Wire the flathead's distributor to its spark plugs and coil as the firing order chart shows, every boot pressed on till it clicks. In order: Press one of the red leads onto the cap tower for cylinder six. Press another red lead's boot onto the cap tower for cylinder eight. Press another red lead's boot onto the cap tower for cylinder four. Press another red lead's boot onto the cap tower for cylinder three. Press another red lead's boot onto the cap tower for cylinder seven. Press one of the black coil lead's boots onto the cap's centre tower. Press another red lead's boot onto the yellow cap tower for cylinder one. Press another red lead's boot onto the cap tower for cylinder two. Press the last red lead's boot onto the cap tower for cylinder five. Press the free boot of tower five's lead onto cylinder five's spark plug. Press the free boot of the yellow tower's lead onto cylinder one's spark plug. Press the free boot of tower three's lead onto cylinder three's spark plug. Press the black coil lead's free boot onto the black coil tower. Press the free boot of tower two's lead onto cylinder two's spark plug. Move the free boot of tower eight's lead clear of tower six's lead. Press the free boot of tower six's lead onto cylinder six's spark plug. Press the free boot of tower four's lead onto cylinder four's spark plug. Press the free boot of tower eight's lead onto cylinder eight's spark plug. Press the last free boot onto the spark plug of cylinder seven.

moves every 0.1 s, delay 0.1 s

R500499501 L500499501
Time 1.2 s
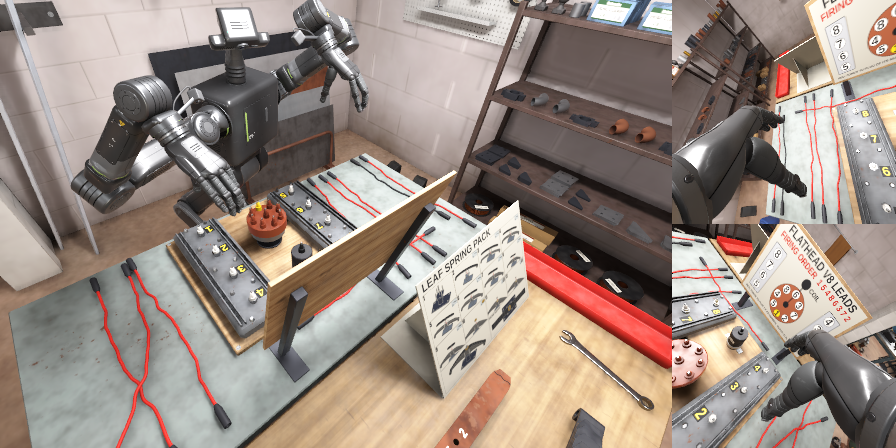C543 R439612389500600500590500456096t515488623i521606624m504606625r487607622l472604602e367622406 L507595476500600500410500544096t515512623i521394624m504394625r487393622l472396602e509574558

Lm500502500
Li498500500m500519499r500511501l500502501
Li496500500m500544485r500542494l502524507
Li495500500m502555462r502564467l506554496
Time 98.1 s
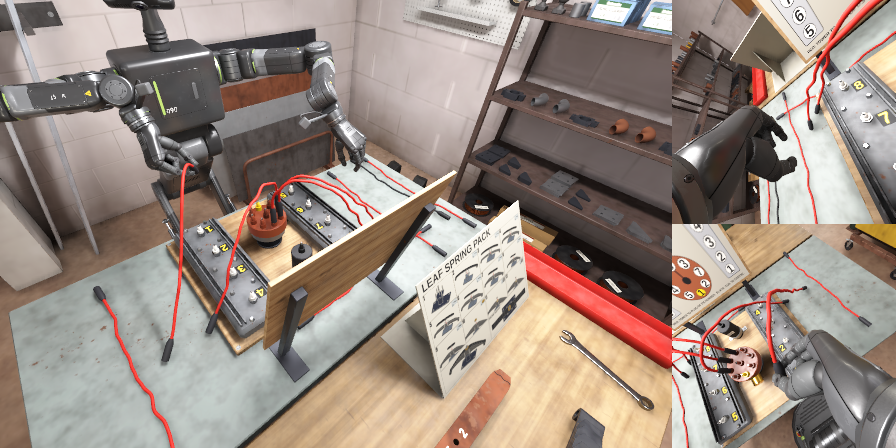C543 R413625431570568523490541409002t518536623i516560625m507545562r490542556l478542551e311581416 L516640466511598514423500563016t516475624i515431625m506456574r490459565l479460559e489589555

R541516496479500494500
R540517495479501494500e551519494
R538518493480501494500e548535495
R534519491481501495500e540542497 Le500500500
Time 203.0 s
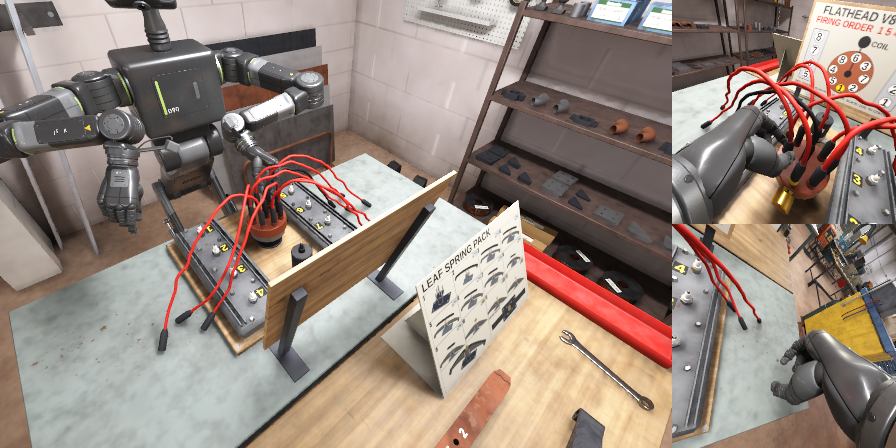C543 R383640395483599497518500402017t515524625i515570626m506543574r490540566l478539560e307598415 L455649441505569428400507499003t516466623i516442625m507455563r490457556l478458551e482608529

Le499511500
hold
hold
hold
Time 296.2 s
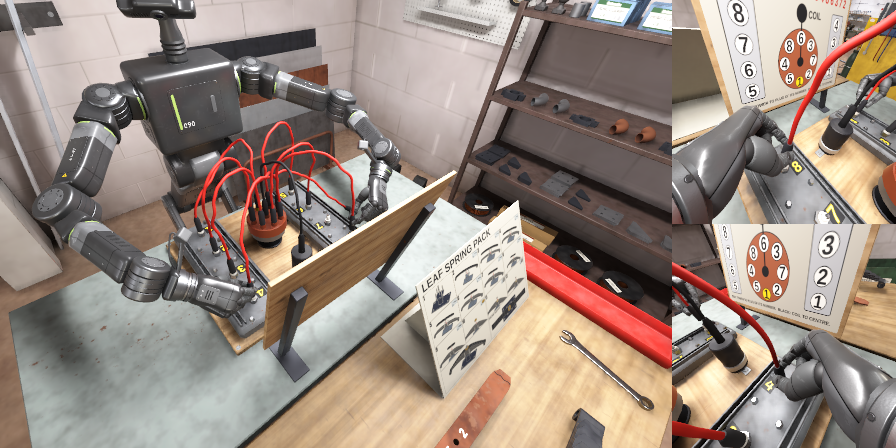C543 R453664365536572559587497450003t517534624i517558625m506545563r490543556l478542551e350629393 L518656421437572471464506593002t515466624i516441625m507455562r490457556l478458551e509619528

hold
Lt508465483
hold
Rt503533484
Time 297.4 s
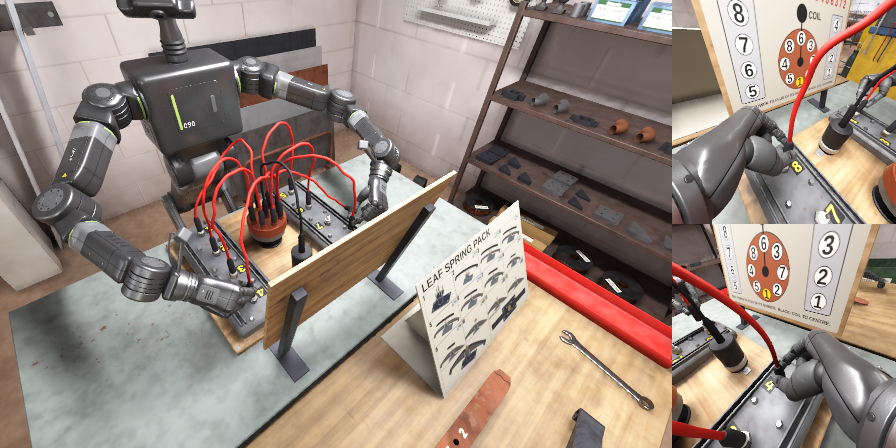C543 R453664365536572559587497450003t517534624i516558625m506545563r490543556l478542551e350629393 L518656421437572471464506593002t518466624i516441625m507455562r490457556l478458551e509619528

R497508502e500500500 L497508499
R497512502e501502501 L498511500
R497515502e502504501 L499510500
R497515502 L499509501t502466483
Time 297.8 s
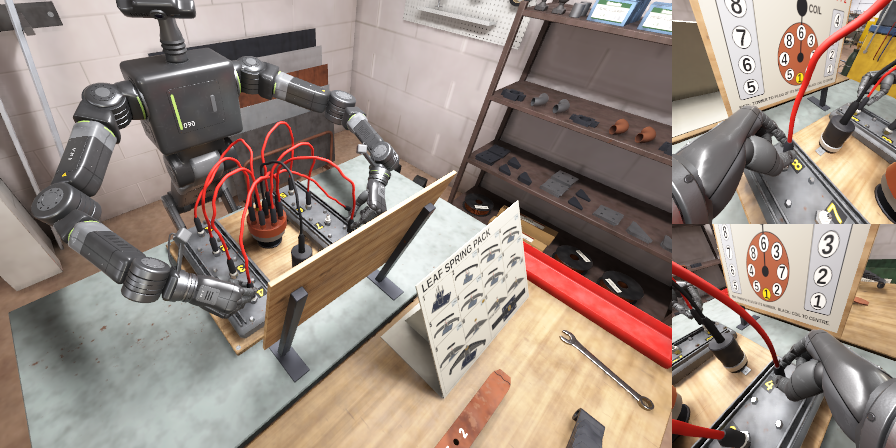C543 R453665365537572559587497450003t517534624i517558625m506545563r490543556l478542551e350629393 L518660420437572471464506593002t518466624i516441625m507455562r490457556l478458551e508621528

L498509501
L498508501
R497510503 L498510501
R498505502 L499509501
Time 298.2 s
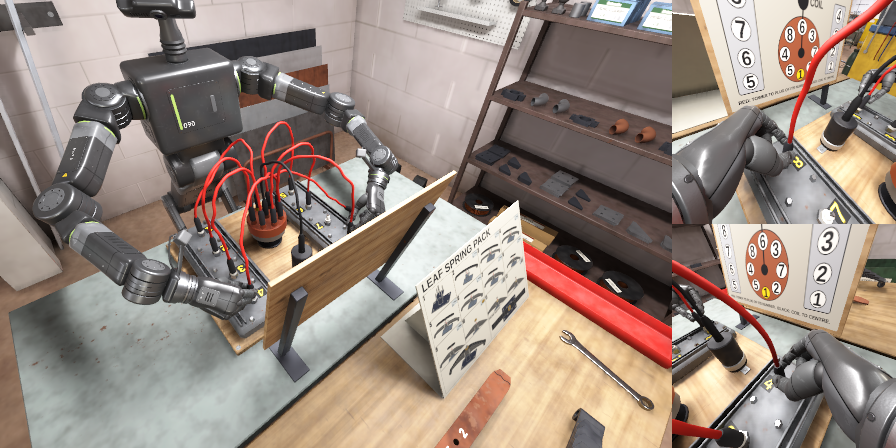C543 R453665365537572559586497450002t518534624i517558625m506545563r490543556l478542551e350629393 L517663421437572471464507593002t517466624i516441625m507455562r490457556l478458551e508623528

R498499502
R498497502t502533484
R498497502
R498497501
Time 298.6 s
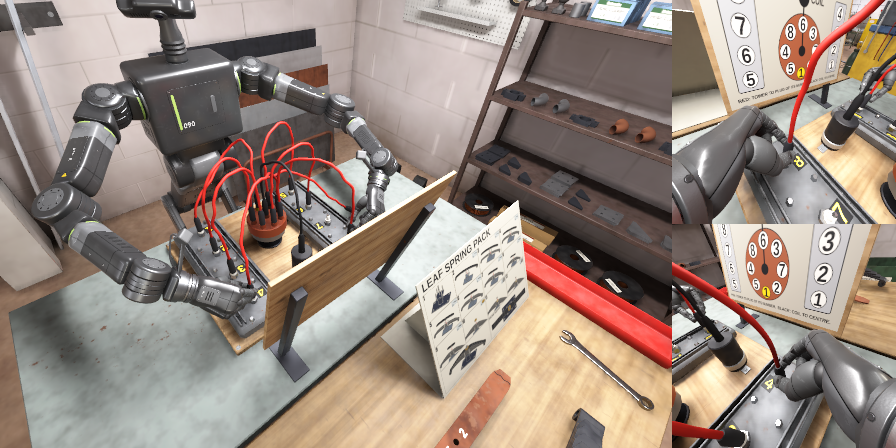C543 R453665365536572559587498450002t516534623i516559625m506545563r490543556l478542551e350628393 L517664420437572471464507593002t517466624i516441625m507455562r490457556l478458551e508624528

hold
hold
hold
R498499501t501518494i503481492 L498505503
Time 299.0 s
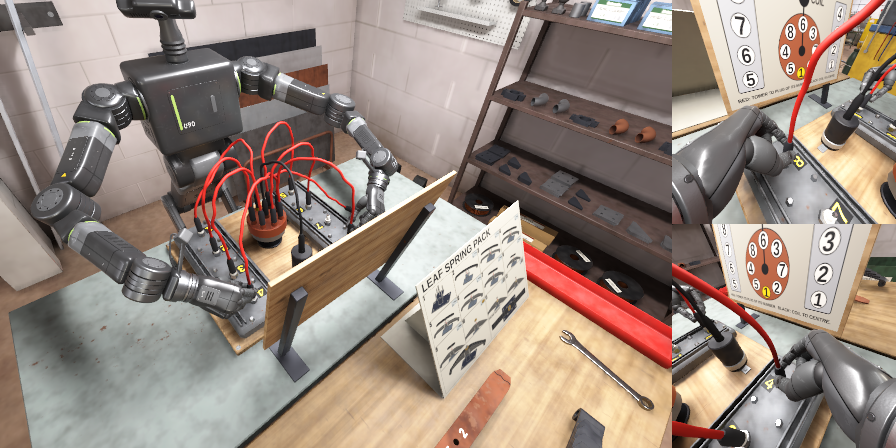C543 R453665365536572559587498450002t516534623i516559625m506545563r490543556l478542551e350628393 L517664420437572471464507593002t517466624i516441625m507455562r490457556l478458551e508623528

Rt501500500i500499500 L498508503t501466483
Rt500499500i500501500 L498512503
Rt500498500i500501500 L498515502
Ri500501499 L498515502
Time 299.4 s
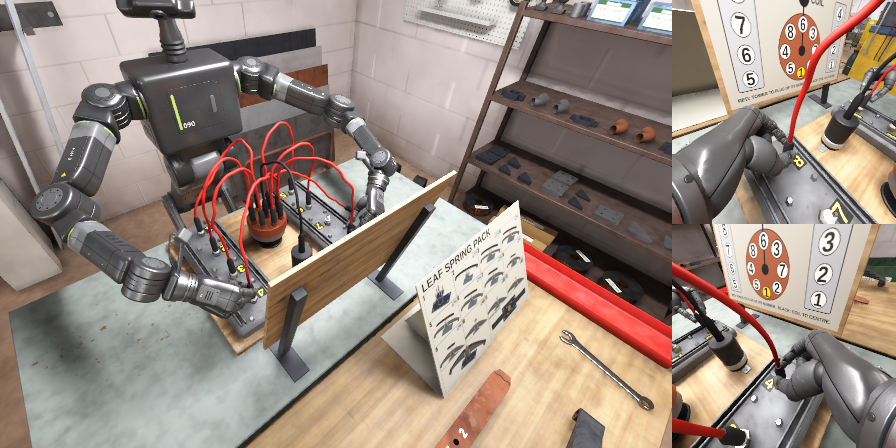C543 R452664366536572559587498450006t516533624i516562626m506545563r490543556l478542551e350628393 L517665420437572470464507593002t517465624i516441625m507455562r490457556l478458551e507625528

R500499500t500497500i500500499
R496492494t500494500i500504499m500500502r500500503l500498502
R491484487i500505500m500499507r500499504l501498503 L498510503
R483475481m500500505r500498507l501498505 L498504502t502465483
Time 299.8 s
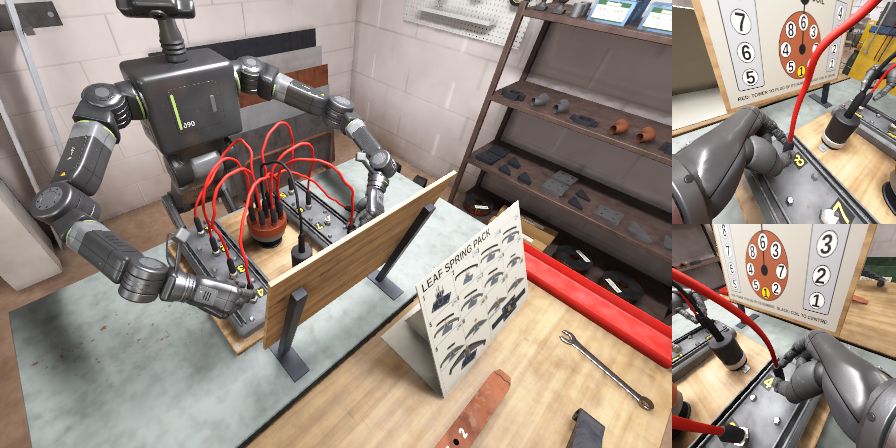C543 R450661363535573559587498450013t515528624i516566625m506544566r490542558l478540553e350627392 L517665420437571470464508593002t517465624i516441625m507455562r490457556l478458551e507625527

R476471480501500500500m500500503l500500504 L499499501
R468467479t500500501i499500500m500499504r500501504l500500502 L499498501
R463468480i499499500r500500502l500500502
R460467480m500499504r500500502e482482496
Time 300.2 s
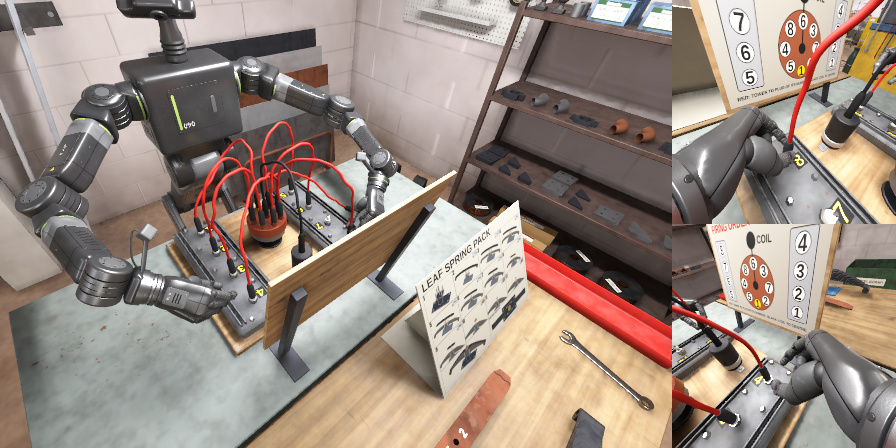C543 R439649354536572559587499450014t515526624i515568625m506543571r490542564l478540557e344621390 L517665420437572471464506593002t517466624i516441625m507455562r490457556l478458551e508624527

R459468481r500499502l500500502e484481497 Le501497499
R459468481m500501502e487483498
R461469481l501500501e492483498
R463470482l501500501
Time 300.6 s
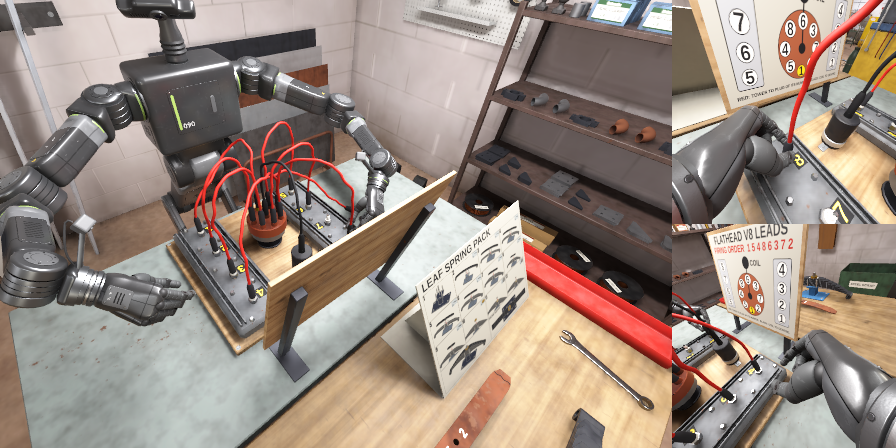C543 R422637345536572559587498450014t515527625i515568625m506543573r490541566l478539559e338614389 L517665420437572471464506593002t517466624i516441625m507455562r490457556l478458551e508623528

R465472484
R474479489 L499498501
R484487493 L499497501
R493493498
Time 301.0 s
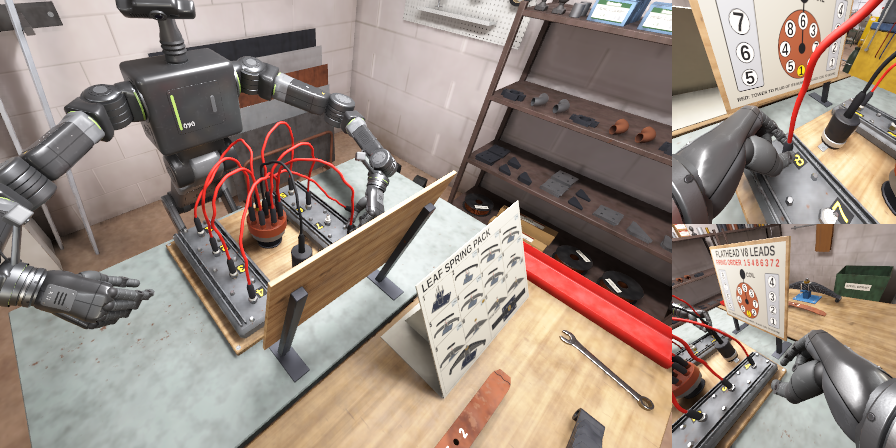C543 R411628339536572560587498450014t515527625i515568625m506543574r490541566l479539559e337609389 L517665420437572471464506593002t516466624i516441625m507455562r490457556l478458551e508623528

Lt504465482i507535481
hold
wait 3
R500499502
hold
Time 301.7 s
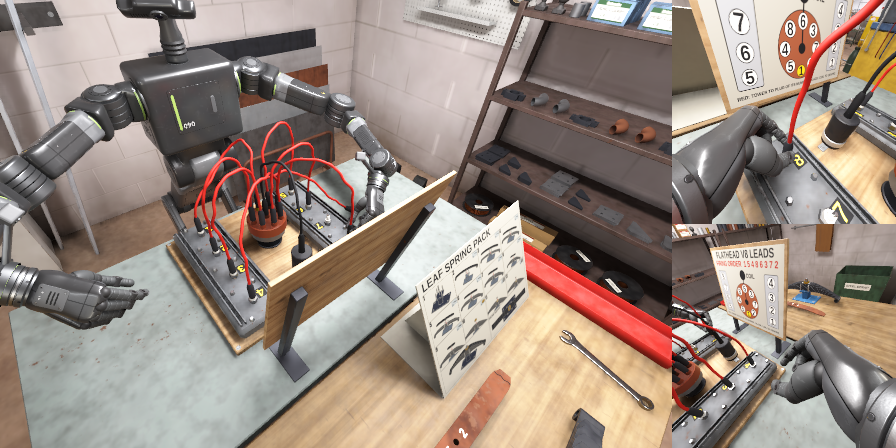C543 R411628339535572560587499450014t515527625i515568625m506543574r490541566l479539559e337608389 L517665420437572471464506593002t516466624i516441625m507455562r490457556l478458551e508623528

R500499502
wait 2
L499498501t503473488i505527487
L499499501t501490497i501510497
Lt500501500i500499500
Lt500501500i500499500
Lt500501500i500498500
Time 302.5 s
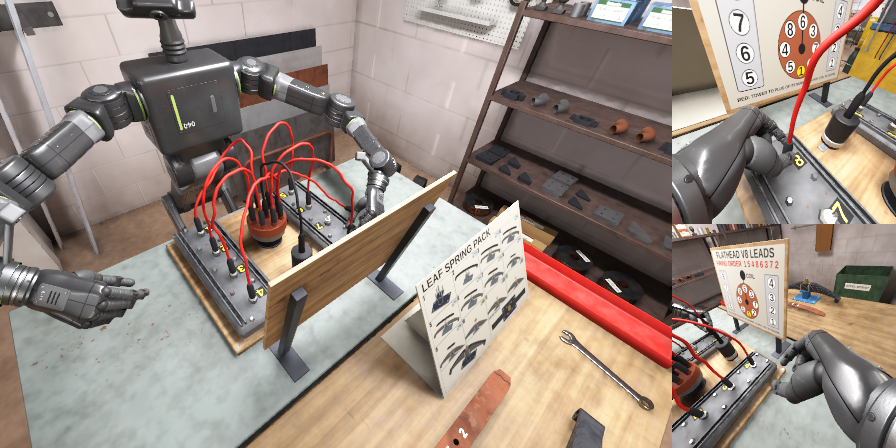C543 R411628339535572560587499450014t515527625i515568625m506543574r490541566l479539559e337608389 L517665420437572471464506593006t516468624i515439626m507455562r490457556l478458551e508623528

Lt500502500i500498500
Lt500505500i499495500m500500502r500501501l500501501
Lt500507500i500494500r500501502
Lt500504500i500496500m500501507r500502506l500501504
Lt499502500m499501508r500501504l501501504
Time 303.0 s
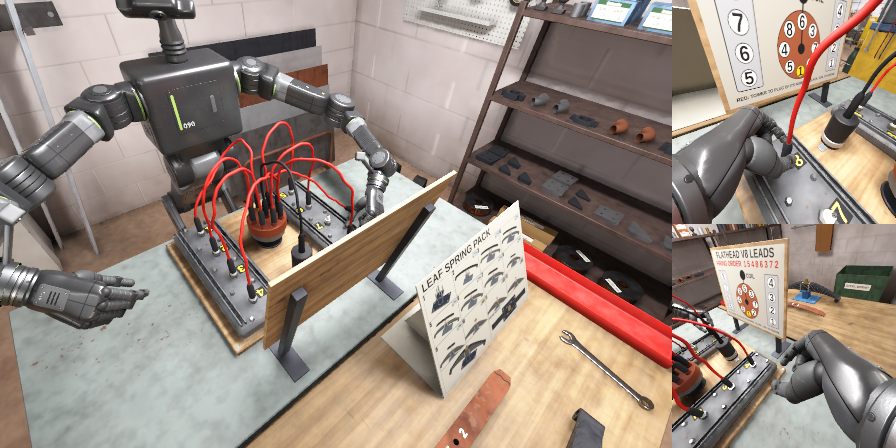C543 R411628339535572560587499450014t515527625i515568625m506543574r490541566l479539559e337608389 L517665420437572471464506593014t516473624i515433626m507455564r490458557l478459552e508623527

Lr500501507l501501506
Lm500499503r500501505
Lm500500502r500502503l501501504
L501498502t500499500m500500502r500500502l500500502
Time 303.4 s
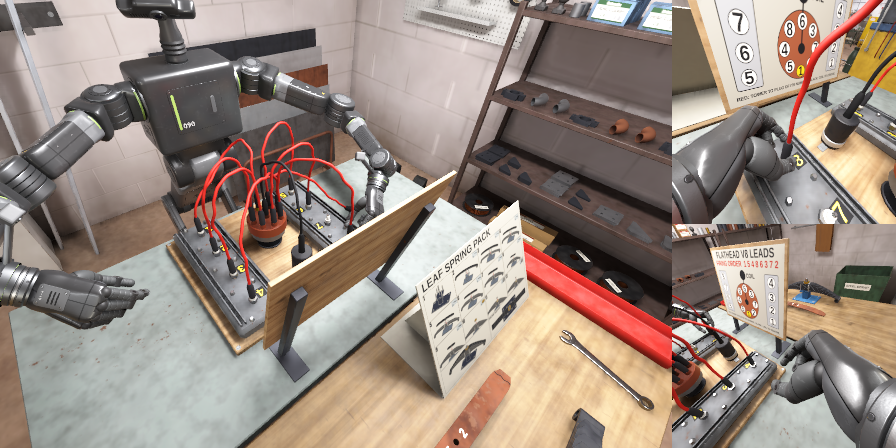C543 R411628339535572560587499450014t515527625i515568625m506543574r490541566l479539559e337608389 L517665420437572471464506593015t515474624i515432626m506456571r490460565l479461558e508623527

L507491505m500501503r500500501l500500501
L515483510500500499500t500501500i500498500m500500502
L522482520503498496500t500502500m500500501
L526487530507495493500
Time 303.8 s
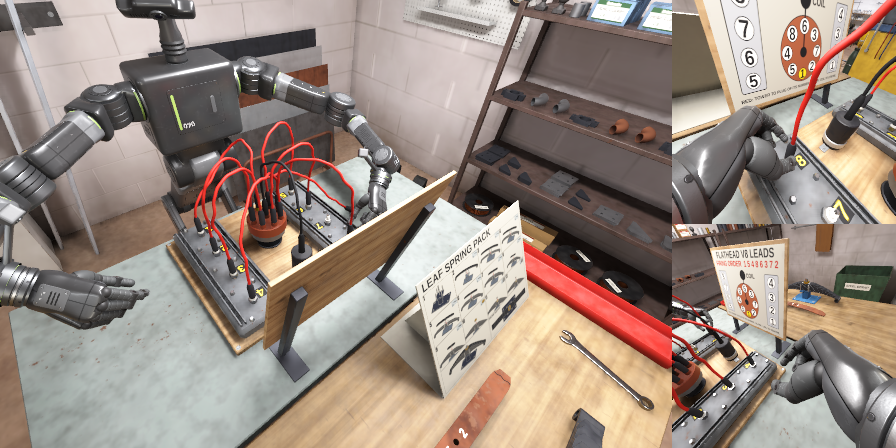C543 R411628339535572560587499450014t515527625i515568625m506543574r490541566l479539559e337608389 L521661422438573471464506593015t515474624i516431626m506456574r490460566l478461559e509620530

L526494538511494491500
L522501541512493489500e506477531
L518506543513492488500
L512508543513492488500
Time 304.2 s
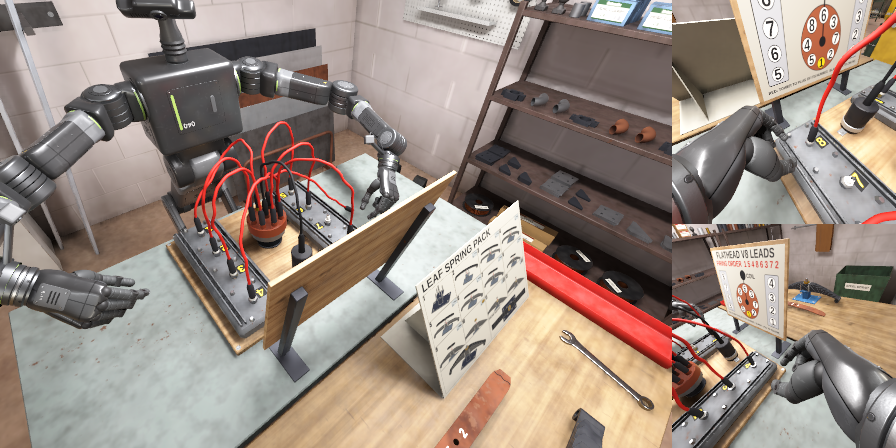C543 R411628339535572560587499450014t515527625i515568625m506543574r490541566l479539559e337608389 L532660438452585478456498590017t515476624i516431626m506456574r490460566l478461559e512611543

L505511541514493488500
L498513540514493488500
L491516541513492488500
L486518540513492488500
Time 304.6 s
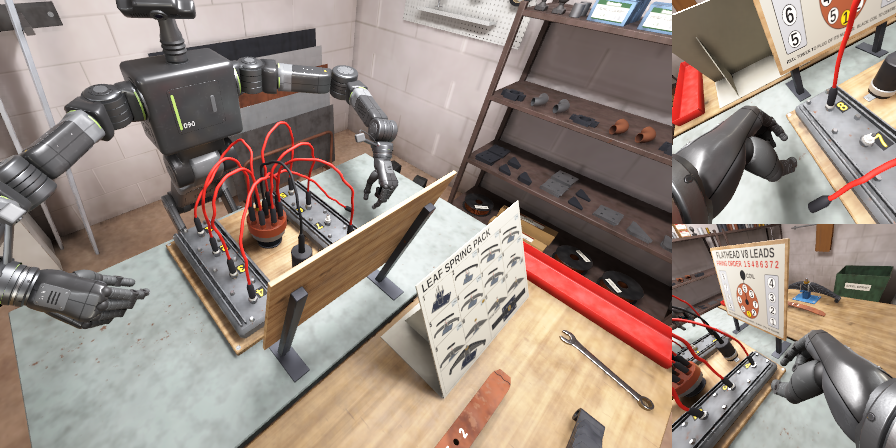C543 R411628339535572560587499450014t515527625i515568625m506543574r490541566l479539559e337608389 L534666456469595491445490583017t515476624i516431626m506456574r490460566l478461559e511606556

L482521536514492488500
L481522530513493488500
L482520514510495491500
L486516500506496494500
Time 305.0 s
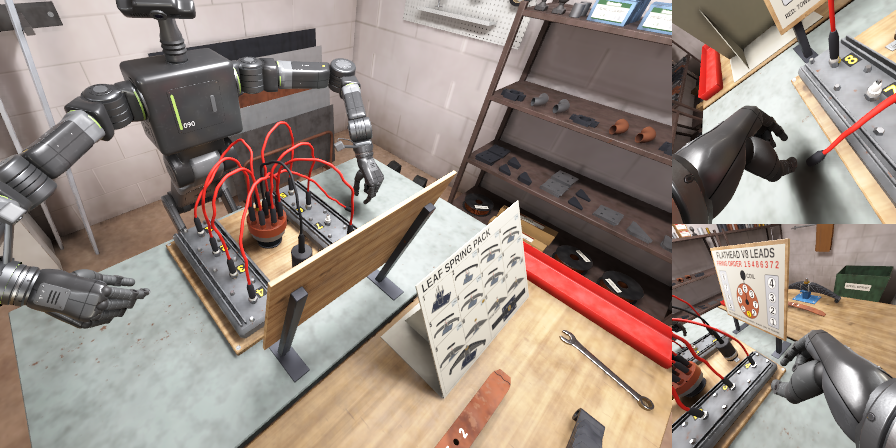C543 R411628340535572560587499450014t515527625i515568625m506543574r490541566l479539559e337608389 L527675470485599506434486574017t515476624i516431626m506456574r490460566l478461559e510606562

L490511495504498497500
L495505498
L498501500
hold
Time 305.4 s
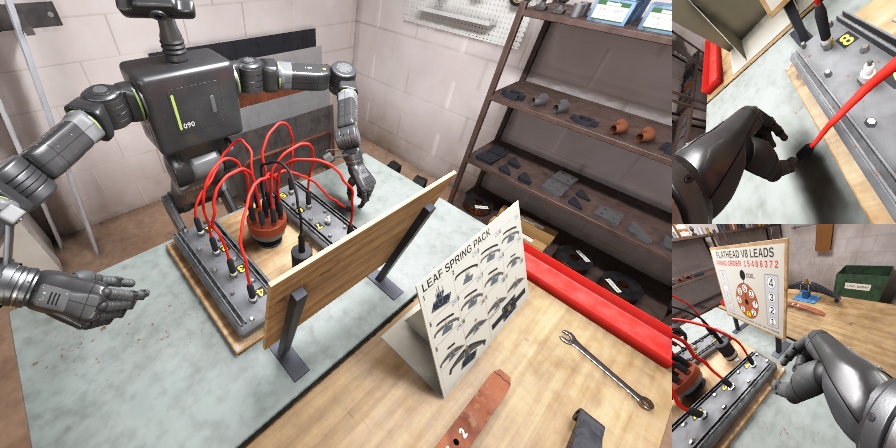C543 R411628339535572560587499450014t515527625i515568625m506543574r490541566l479539559e337608389 L524679468489599510432485571017t515476624i516431626m506456574r490460566l478461559e511607558

hold
hold
hold
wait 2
L500499501
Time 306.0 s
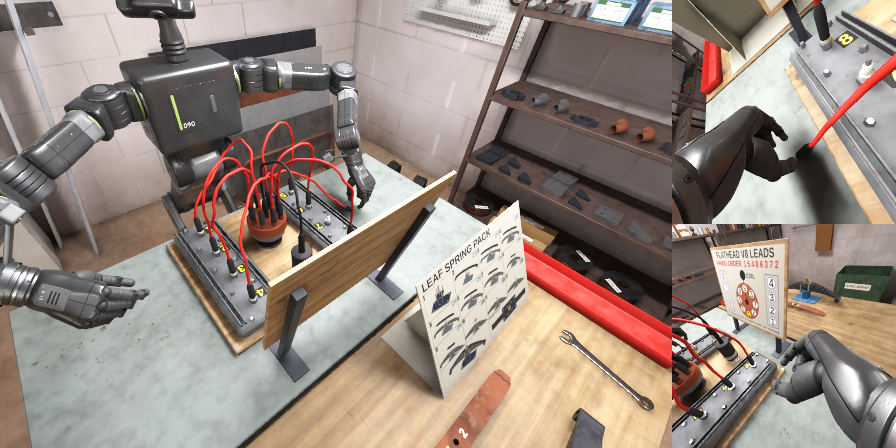C543 R411628339535572560587499450014t515527625i515568625m506543574r490541566l479539559e337608389 L524679469489599510432485572017t515476624i516431626m506456574r490460566l478461559e511607558

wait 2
L498501501499505501500e500497502
L496504501497511502500
L493506501497514502500
L490508500497515503500
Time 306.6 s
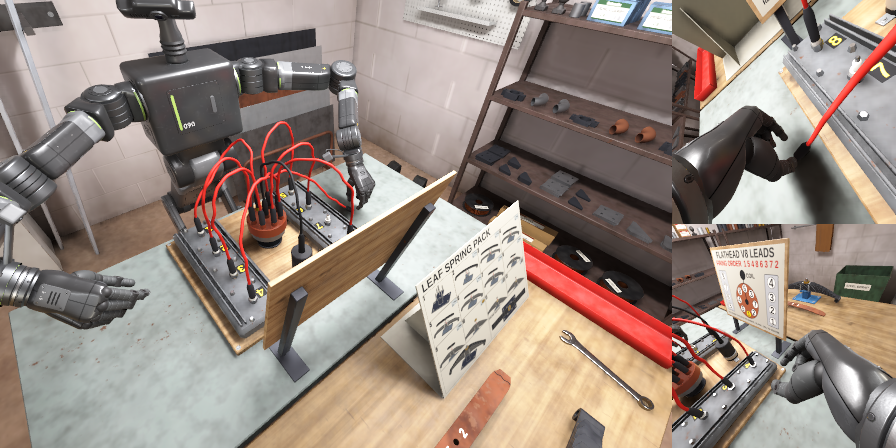C543 R411628339535572560587499450014t515527625i515568625m506543574r490541566l479539559e337608389 L522681468488599509442485580017t515476624i516431626m506456574r490460566l478461559e510607560

L489510498498510502500
L489510497
L492506498
hold
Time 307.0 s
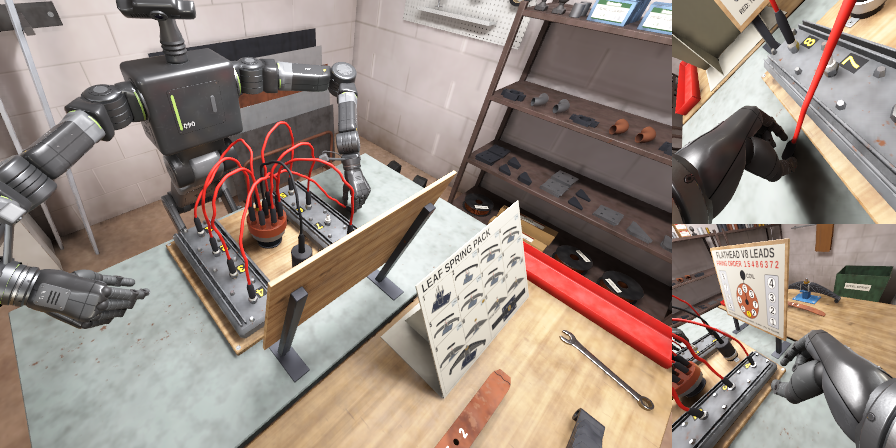C543 R411628339535572560587499450014t515527625i515568625m506543574r490541566l479539559e337608389 L518685467487599509449486585017t515476624i516431626m506456574r490460566l478461559e510608559

hold
L499499501t500497500i499504500
Lt500496500i500505499
Lt501484496i502516495m500500498r500500498l501500499
Lt500497500i500502500m500501500r500500501l501500500
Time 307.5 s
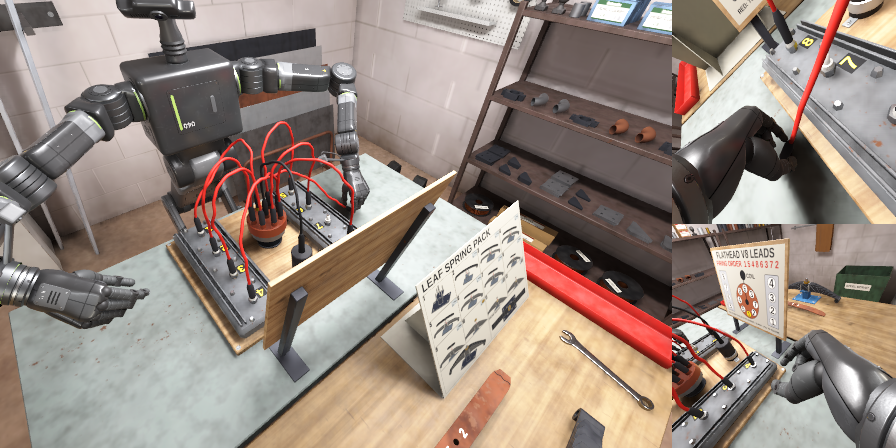C543 R411628339535572560587499450014t515527625i515568625m506543574r490541566l479539559e337608389 L518685467487599509449486585012t515473624i515435625m506456574r490460566l478461559e510608559

Lt501491498i501510498m500500499r500500499l500500499
Lt501485495i502516494m500500497r500500497l500500497
L500499501t502476490i504525489m500500497r500500497
Lt504470486i506529485m500500497r500500497
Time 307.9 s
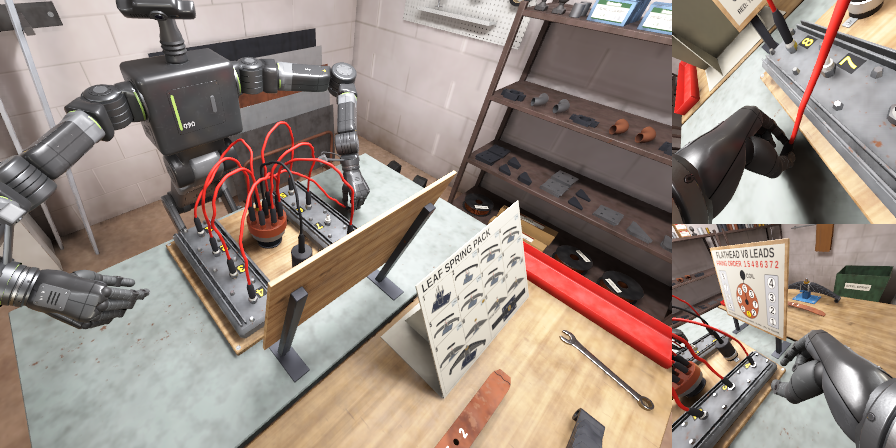C543 R411628339535572560587499450014t515527625i515568625m506543574r490541566l479539559e337608389 L518685467487599509449486585003t515467623i516441624m506456572r490460563l479461557e510608559

Lt504469486i505529485m500500497r500500497l501499498
Lt505469485i504531483m500500497l501499498
Lm500500497r500500497l501499498
Li506531484m500500497r500499497l500500498
